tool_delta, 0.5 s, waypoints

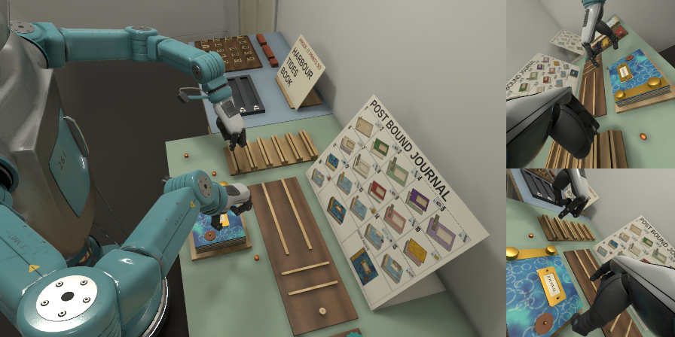R -42 679 456, -1 100 -1, 76 1 65, 47, tips 15 6 122, 16 92 125, 6 44 74. L -54 674 687, 0 100 0, -67 0 74, 0, tips 21 -44 80, 18 -48 125, 6 -44 75. Base. Camera 781, 0 74 67, 100 -1 0

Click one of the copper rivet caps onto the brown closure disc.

R432505516500499445470t502521484i501478482m500500500 L499501501t500500500i500500500m500500500 B500500500
